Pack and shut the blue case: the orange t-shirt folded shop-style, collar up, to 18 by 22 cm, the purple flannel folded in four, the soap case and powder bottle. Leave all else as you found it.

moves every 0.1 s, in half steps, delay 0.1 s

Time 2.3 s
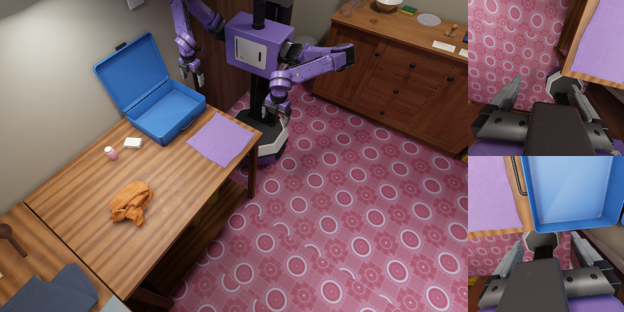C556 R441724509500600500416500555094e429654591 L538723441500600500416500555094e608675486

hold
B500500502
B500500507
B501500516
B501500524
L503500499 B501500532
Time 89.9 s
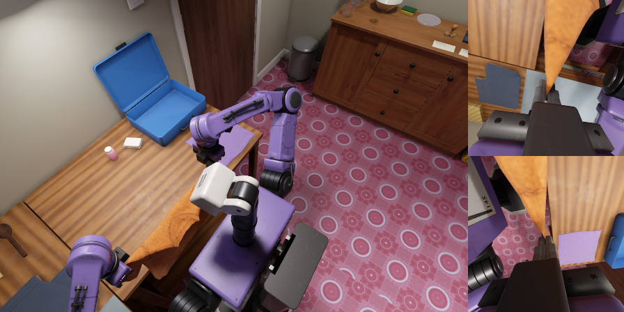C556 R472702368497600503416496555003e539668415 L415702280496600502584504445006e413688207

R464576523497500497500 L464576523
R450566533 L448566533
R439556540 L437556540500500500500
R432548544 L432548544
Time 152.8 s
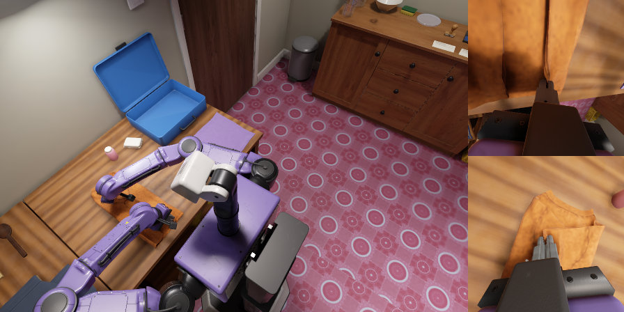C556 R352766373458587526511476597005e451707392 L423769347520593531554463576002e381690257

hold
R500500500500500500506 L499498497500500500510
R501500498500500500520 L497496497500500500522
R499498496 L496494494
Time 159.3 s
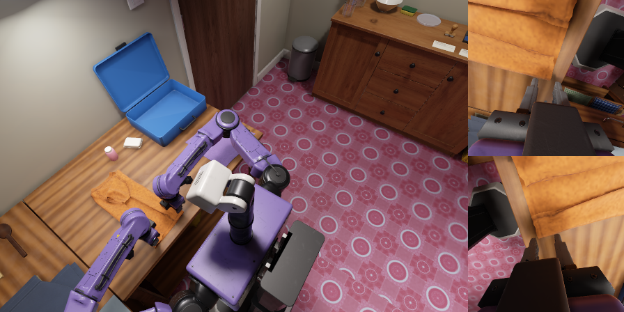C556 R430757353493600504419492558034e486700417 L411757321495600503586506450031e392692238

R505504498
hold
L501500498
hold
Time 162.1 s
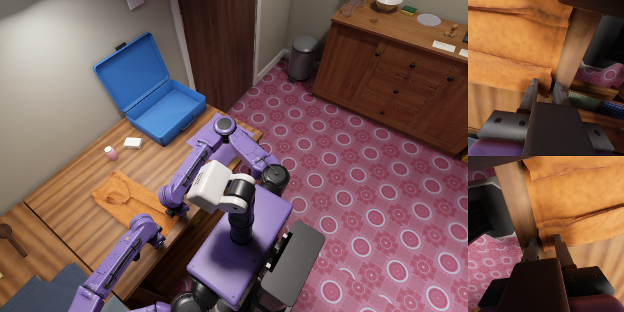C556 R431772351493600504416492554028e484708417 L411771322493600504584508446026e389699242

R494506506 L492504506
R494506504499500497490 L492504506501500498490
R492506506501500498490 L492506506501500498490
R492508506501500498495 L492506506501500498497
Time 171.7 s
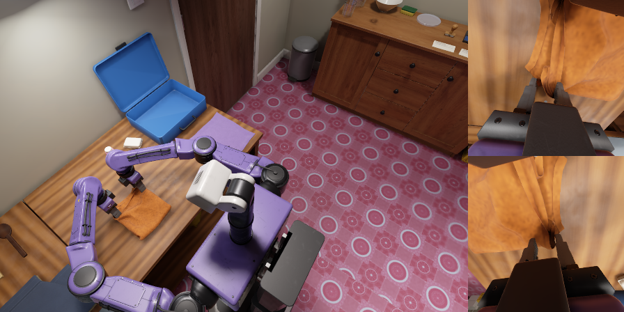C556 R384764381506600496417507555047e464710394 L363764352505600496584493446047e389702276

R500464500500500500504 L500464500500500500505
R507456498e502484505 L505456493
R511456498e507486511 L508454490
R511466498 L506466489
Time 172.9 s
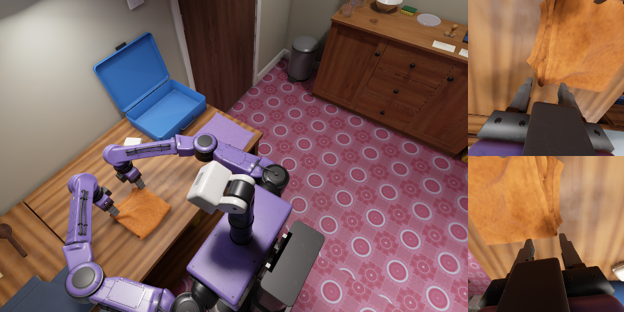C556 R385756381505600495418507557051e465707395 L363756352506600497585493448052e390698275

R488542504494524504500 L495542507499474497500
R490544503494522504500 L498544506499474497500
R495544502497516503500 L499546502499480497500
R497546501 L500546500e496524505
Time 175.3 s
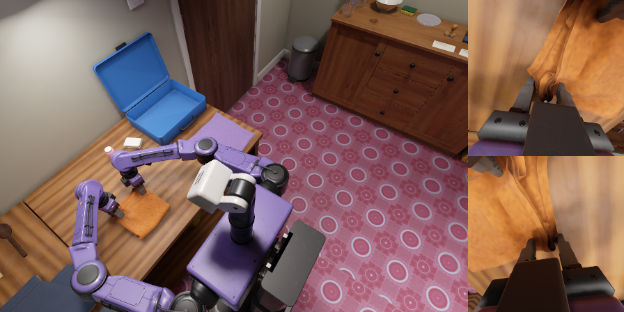C556 R383771382502600491427508568043e465714395 L363771352508600497593491463045e389705277

R504510495500500500490 L508508496499500502490
R504510495500500500490 L505508498499500502490
R504510495500500500493 L508510496
R506510496502500501495 L505510498500500500494
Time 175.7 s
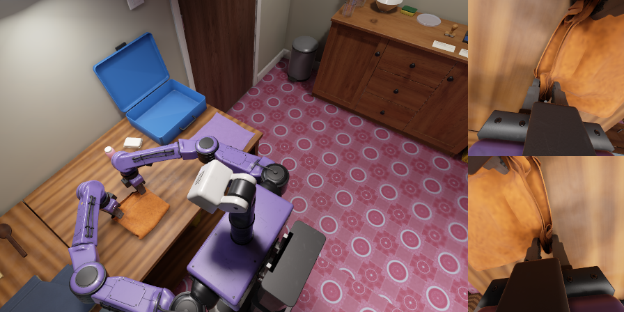C556 R384771381502600491427507568025e466714397 L364770352507600497593492463026e389704276

R506510496 L508510496
R506508496500500500490 L508510496498500499490
R506510496500500500490 L508510496498500499490
R506510496500500500493 L508510496498500499493
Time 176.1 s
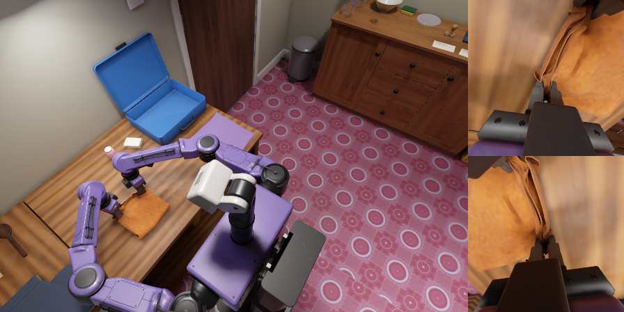C556 R385770380501600491427507568013e467714398 L365770352507600498593492463013e389704275

R506510494 L508510494498500499493
R506510494 L508512494
R506510496 L506510496
L506510496
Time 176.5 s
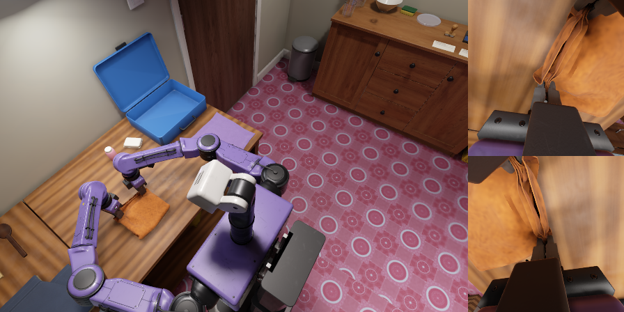C556 R386770379501600492427506568007e467714399 L366770351507600498593492464008e389703274

hold
hold
L501508498
hold
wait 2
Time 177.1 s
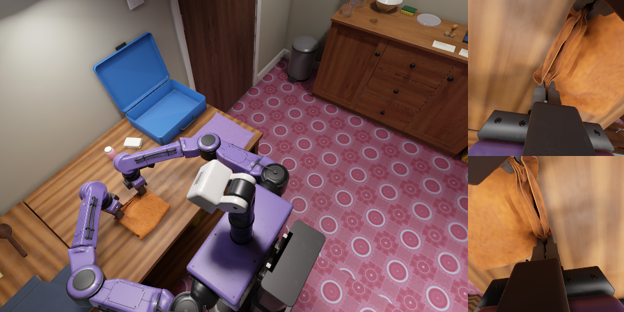C556 R386770379501600492427506568007e468714400 L367770351507600497593492464008e389703274

R503504499 L501504498
R503498497 L501498496
R506488496 L504488495
R506478496 L506478496
R508468494 L508470494
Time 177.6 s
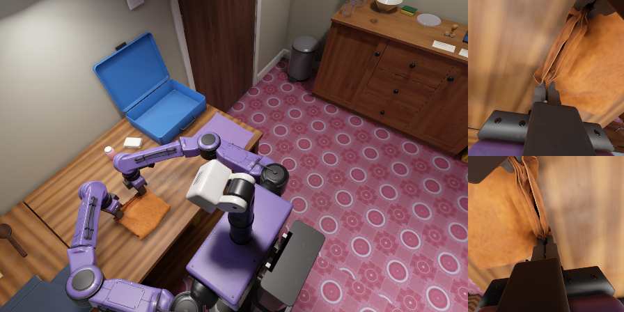C556 R387769378501600492427506568007e468713400 L367769351507600497593492463007e389702273

R508464496 L508466496
R508468496 L506468496
R505476498 L505474498
R503484499 L503484497
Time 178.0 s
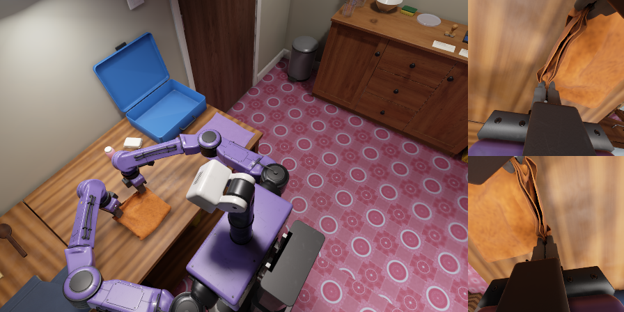C556 R388764378501600492427506568006e469710401 L368764350508600497593492463007e389699272

hold
hold
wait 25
R506490496e503502503 L505490498502500501500e499500491
R511480493502500501500 L510480495503500503500e498498480
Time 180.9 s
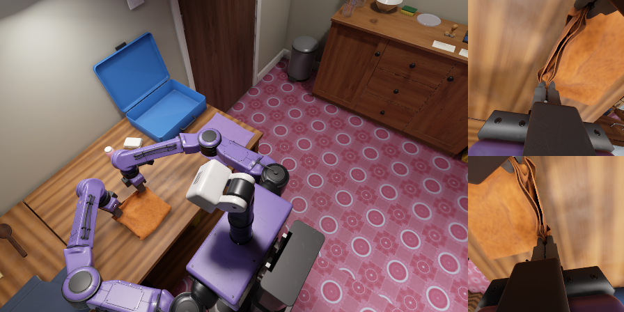C556 R388763378501600492427507568006e469709402 L369762350508600497593492463007e389698272

R517466487506500502500 L517464489504500506500e499488468
R522452485507500505500 L524454485506502508500e501476462
R527444482509500505500 L527446482507502509500
R529442483509498505500 L530444481507504509500
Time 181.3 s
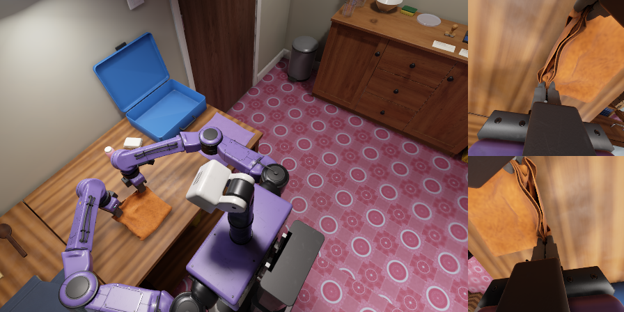C556 R390759376500600494427505568006e470707403 L371758348505600499593495463007e389697268

R532442482509498505500 L530442481507504509500
R532442482509498505500 L531442479507502509500
R533442480508500507500e522462516 L533444480507502509500
R533442480507500509500e524464517 L533444478507500511500
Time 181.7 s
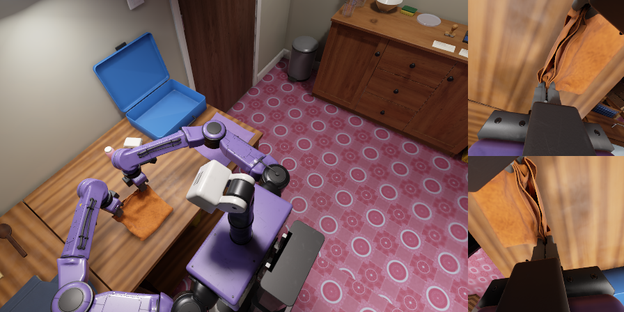C556 R394749373497600498426499568006e474701406 L375749345500600503592501461007e389691261

R536444477507500511500e527470520 L535446478507500511500
R536448477507500511500 L536446477507500511500
R536448477506500513500 L536448477509500512500e510482459
R535446478506502513500 L536446477509500512500e512482460
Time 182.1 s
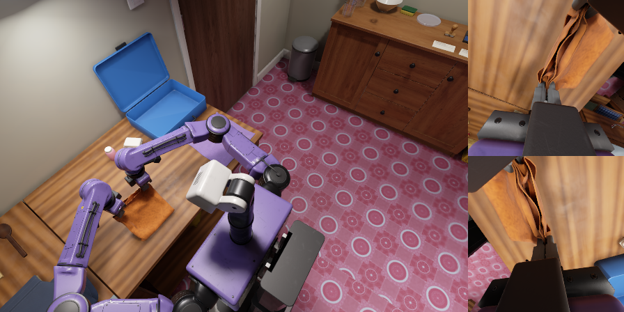C556 R400741370491600503427492567006e477695409 L380741342494600508592509462007e391687254

R533444478508502513500 L533444480508500513500e513482464
R530440481509502512500 L530440481508498513500
R522438485509500512500 L524438487508498513500
R516434491508500513500 L517434489508498513500
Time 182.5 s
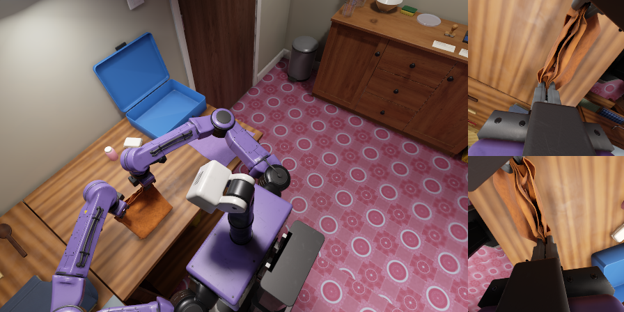C556 R405732366484598507428484567006e481690411 L386732339487598513591517462007e393684248

R510432495510500514500 L511432493508500513500
R508430496510502514500e517462495 L508430496508500513500
R506428496510502514500e513464492 L506430496508498513500e513478488
R505428498508502513500e513466492 L505430498508498513500
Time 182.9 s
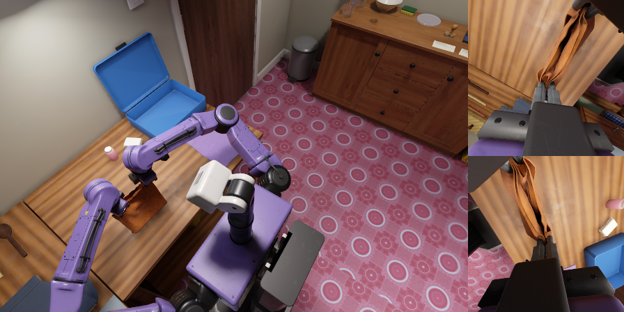C556 R407722365477597512430475567006e485683410 L388722337480596517590525464007e395679245

R503428497508502513500e515464488 L503430497507498515500
R503430499508502513500e513466488 L503428499507498515500
R501428498510502514500e513466486 L501428498507498515500
R500428500510500514500 L500428500508498513500
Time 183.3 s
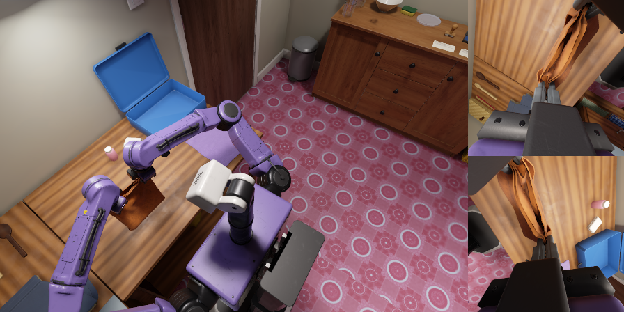C556 R407711365470594516433467566006e487678408 L388711337472594521588534466007e397676243

R500438500509500512500 L500438500507500511500
R499452502506500508500 L500450500506500508500
R499470502 L499470502504500506500
L499484502
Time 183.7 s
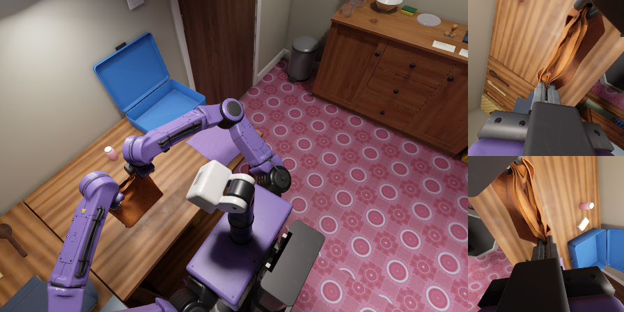C556 R407700364464591521435460565006e488673406 L388700337466591525586540468007e400672242

R500494500
hold
hold
hold
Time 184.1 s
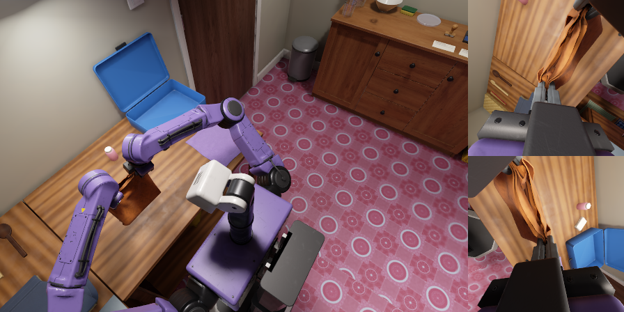C556 R407699365463591521436459564006e489672406 L388699337465590526585542469007e400672242

hold
hold
hold
hold
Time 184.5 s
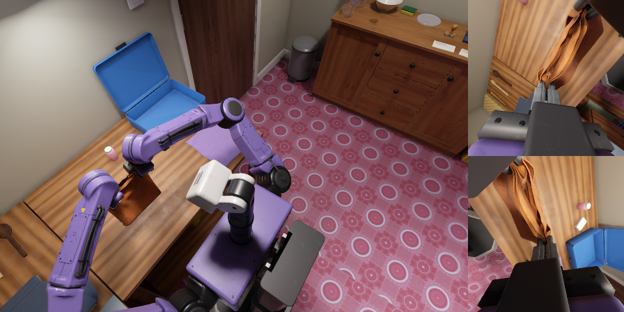C556 R407699365463591521436459564006e489672406 L388698337465590526585542469007e400672242

hold
hold
B500500496
B499500489
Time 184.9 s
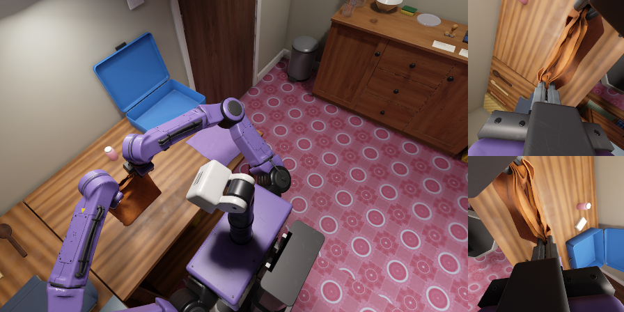C556 R407699365463591521436459564006e489672406 L388699337465590526585542469007e400672242

B498500481
B498500474
B498500467
R501500503 B497500460
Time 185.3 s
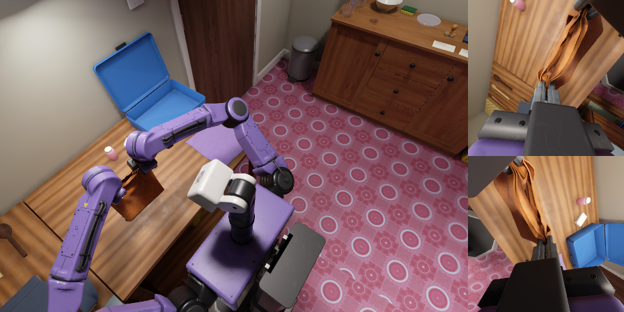C556 R411699369464591523439459567006e494672406 L391699342466590527584542465007e398672247

B496500454
R502498501502502501500 B496500448
R504498501 L504498501 B495500442
B495500436
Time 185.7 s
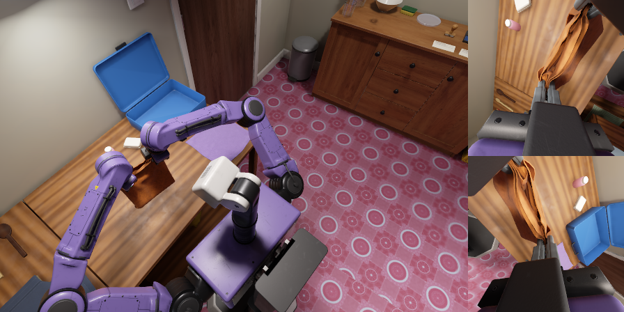C556 R422699380467591527448459575006e510672406 L398699356470590531579542454007e394672261

B494500431
B494500427
L502500501 B494500423
B494500419
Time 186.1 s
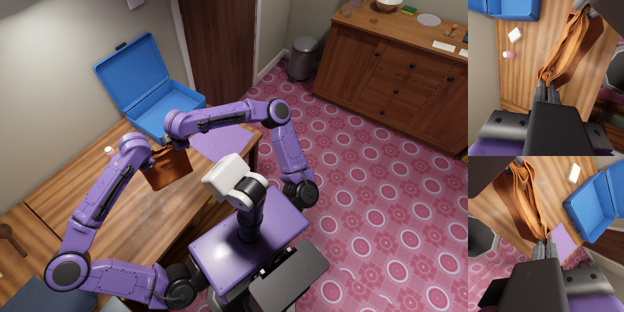C556 R441699394474590534464458583006e532671402 L414699375477590536568542440007e390672283

B493501417
B493501415
B493501413
B493501412
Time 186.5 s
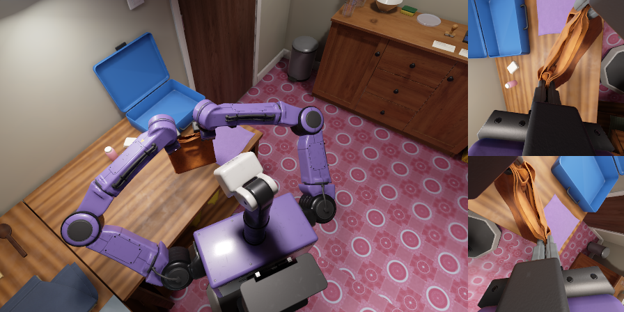C556 R468699405482590539485458590006e558671392 L436699393486590541552542425007e392672309

B493501412
B493501412
B493501413
B493501415
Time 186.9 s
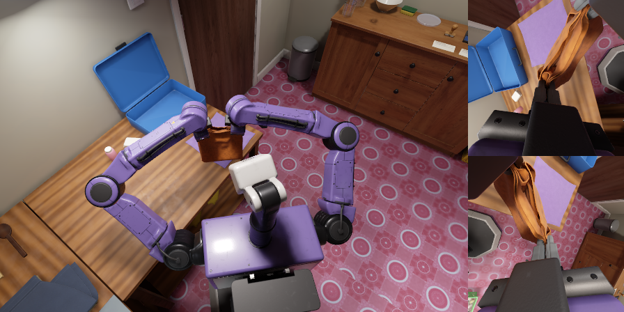C556 R499699410493590542508458591006e582671374 L465699407497590543531542415007e401672337

B493501417
B493500420
B494500424
B495500428
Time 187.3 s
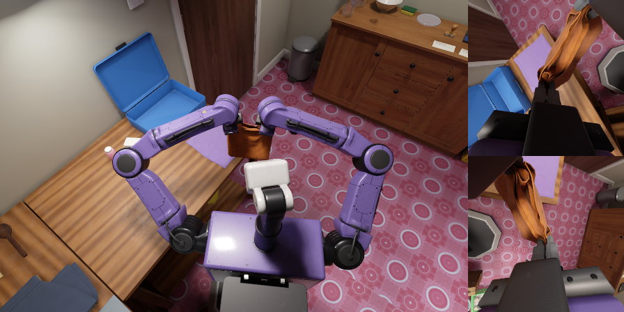C556 R528699407503590543530458586006e601671352 L495699412507590543510542410007e415672359

B495500431
B495500436
B495500442
L498498499 B496500449
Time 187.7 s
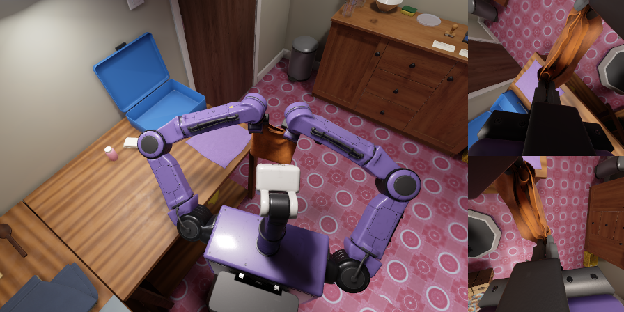C556 R551699400512590541546458578006e611671331 L519699411516590540492542410007e431672375

B496500455
B497500461
R497500501 L497500501 B497500468
B498500475
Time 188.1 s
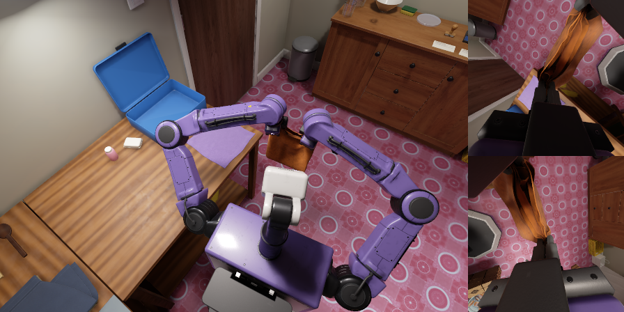C556 R565699392517590539556458571006e616671316 L535698407521590538479542412007e443672384

B499500483
R497500501 L496500501 B499500490
L497500501 B501500496
B506500499
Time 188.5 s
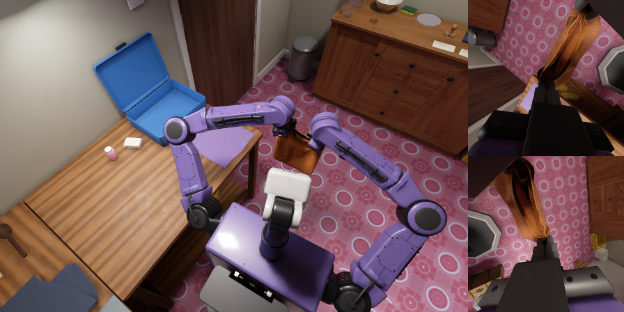C556 R571699388519590538560458568006e617671310 L542699405523590537475542413007e448672387

B515500501
B524500501
B534500501
B542500501
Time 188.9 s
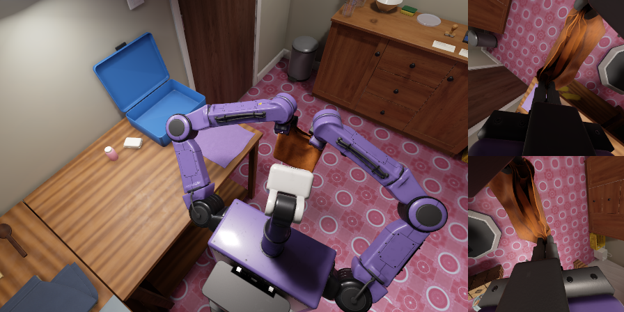C556 R573698392520590539560458568006e620671314 L544698409523590537475542413007e451672392

B549500500
B556500500
B562500500
B566500500
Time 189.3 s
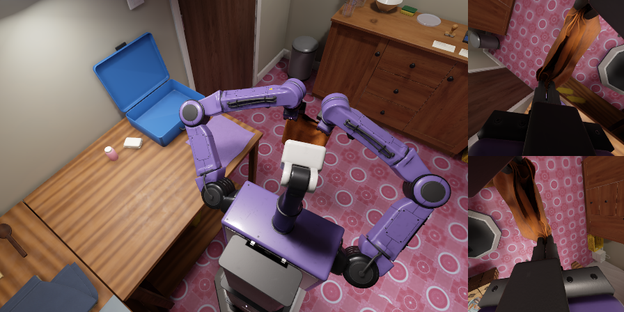C556 R583698410520590538560458568006e630671331 L554698427523590537475542413007e461672409

B569500500
B572500500
B573500500
B573500500
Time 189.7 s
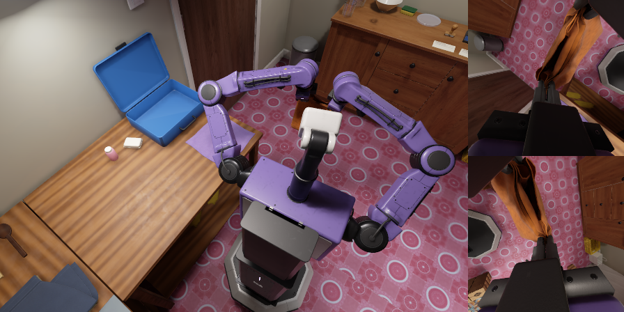C556 R598699435519590538560458568006e644671356 L569698452523590537475542413007e476672434

B572500500
B570500500
B566500500
B561500500
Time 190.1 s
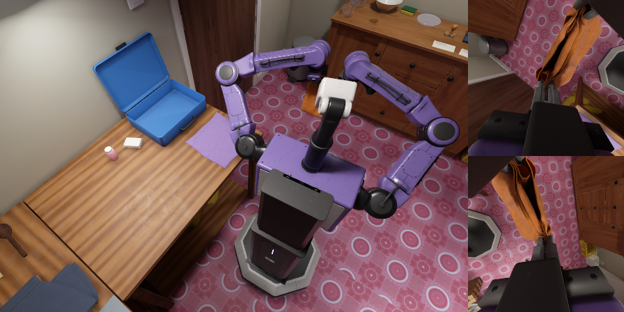C556 R614699461519590538560458568006e659671382 L584699478523590536474542413007e491672460

B555500499
B548500499
B541500500
B533500500
